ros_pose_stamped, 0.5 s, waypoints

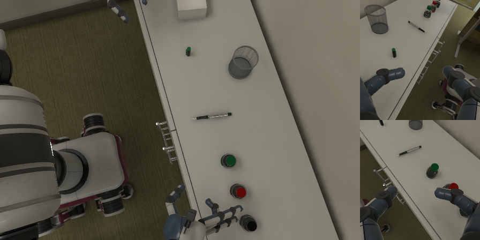R 535 -210 198, 51 56 -65, 81 -58 14, 58, tips 0 -46 144, 23 103 129, 0 29 132, -23 103 129. L 517 347 192, 29 -81 -51, -90 -41 13, 59, tips 0 47 144, 23 -103 129, 0 -30 132, -23 -103 129. Camera 505 -141 918, 5 18 -98, 96 -27 0
right_pose: {position: {x: 0.5354, y: -0.2104, z: 0.1976}, orientation: {x: -0.794, y: -0.441, z: -0.397, w: 0.132}}
right_gripper: {position: 0.0582}
right_thumb: {thumb_x: 0.0000, thumb_y: -0.0465, thumb_z: 0.1443}
right_index: {index_x: 0.0230, index_y: 0.1028, index_z: 0.1289}
right_middle: {middle_x: 0.0000, middle_y: 0.0294, middle_z: 0.1316}
right_ring: {ring_x: -0.0230, ring_y: 0.1028, ring_z: 0.1289}
left_pose: {position: {x: 0.5166, y: 0.3471, z: 0.1924}, orientation: {x: 0.748, y: -0.442, z: 0.383, w: 0.314}}
left_gripper: {position: 0.0594}
left_thumb: {thumb_x: 0.0000, thumb_y: 0.0471, thumb_z: 0.1443}
left_index: {index_x: 0.0230, index_y: -0.1029, index_z: 0.1289}
left_middle: {middle_x: 0.0000, middle_y: -0.0300, middle_z: 0.1318}
left_ring: {ring_x: -0.0230, ring_y: -0.1029, ring_z: 0.1289}

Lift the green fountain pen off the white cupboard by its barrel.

right_pose: {position: {x: 0.5355, y: -0.2103, z: 0.1982}, orientation: {x: -0.794, y: -0.440, z: -0.398, w: 0.132}}
right_gripper: {position: 0.0326}
right_thumb: {thumb_x: 0.0000, thumb_y: -0.0277, thumb_z: 0.1287}
right_index: {index_x: 0.0230, index_y: 0.1024, index_z: 0.1287}
right_middle: {middle_x: 0.0000, middle_y: 0.0219, middle_z: 0.1303}
right_ring: {ring_x: -0.0230, ring_y: 0.1024, ring_z: 0.1287}
left_pose: {position: {x: 0.5163, y: 0.3470, z: 0.1925}, orientation: {x: 0.748, y: -0.442, z: 0.383, w: 0.315}}
left_gripper: {position: 0.0302}
left_thumb: {thumb_x: 0.0000, thumb_y: 0.0273, thumb_z: 0.1289}
left_index: {index_x: 0.0230, index_y: -0.1029, index_z: 0.1291}
left_middle: {middle_x: 0.0000, middle_y: -0.0200, middle_z: 0.1301}
left_ring: {ring_x: -0.0230, ring_y: -0.1029, ring_z: 0.1291}
